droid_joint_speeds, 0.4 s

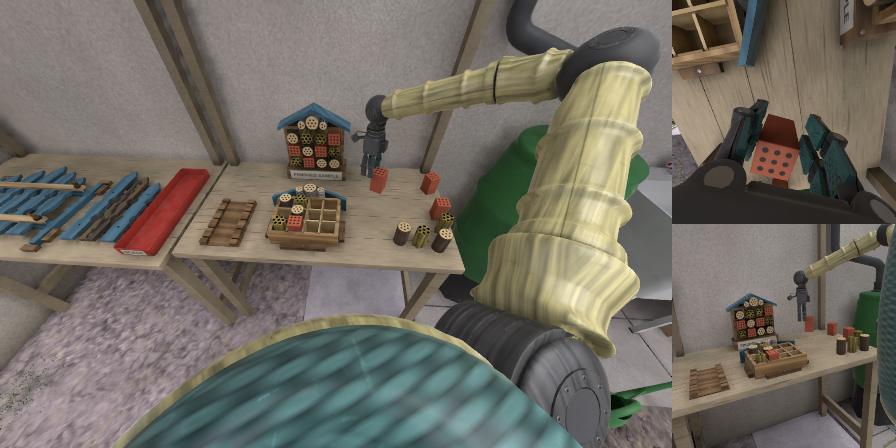R joints 131 56 30 97 -70 -65 -9, 740 -494 192, 1 0 -100, 55 -83 1, 51. Torso joints 711. Head -26 49. Camera 121 -37 736, 58 -28 -76, -44 -90 0

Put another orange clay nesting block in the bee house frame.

[-0.11, -0.28, 0.16, 0.10, 0.07, 0.06, 0.07, 0.62, 0.003, 0.00, 0.00]
